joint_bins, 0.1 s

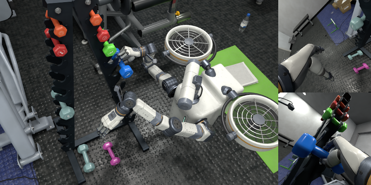R joints 0 67 79 133 77 -75 25, 324 -363 774, 88 -1 -48, 48 -7 88, 15, tips 14 23 124, 22 53 123, 5 54 123, -10 43 55, -22 42 51. L joints 125 -9 -73 31 74 -97 38, 531 -37 728, 0 0 -100, -100 0 0, 96, tips 15 12 123, 21 -106 124, 4 -106 125, -13 -107 122, -28 -104 102. Torso joints 14. Camera 707 514 1872, -29 -48 -83, -88 48 3

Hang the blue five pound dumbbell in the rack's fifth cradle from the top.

126 127 120 128 120 138 129 0 128 128 128 128 128 128 128 128 128 128 128 128 128 128 128 128 128 128 128 128 128 128 255 128 128 128 128 128 128 128 128 128 128 128 128 128 128 128 128
